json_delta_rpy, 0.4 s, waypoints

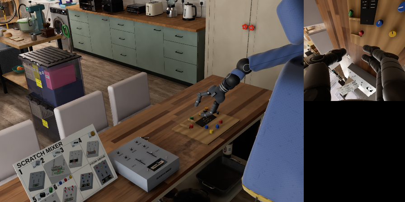R 719 -389 160, 58 30 -75, -81 11 -58, 46, tips 0 -35 177, 15 33 178, -15 34 178. Base. Camera -264 1044 1087, 62 -64 -45, -74 -68 -5

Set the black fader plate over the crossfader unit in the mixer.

{"arm": {"position": {"x": 24.5, "y": -118.2, "z": -70.0}, "rotation": {"roll": -16.8, "pitch": 19.3, "yaw": -5.1}, "thumb": {"thumb_x": 0.0, "thumb_y": -0.5, "thumb_z": -0.4}, "index": {"index_x": 0.0, "index_y": -0.1, "index_z": 0.0}, "middle": {"middle_x": 0.0, "middle_y": -0.1, "middle_z": 0.1}}}
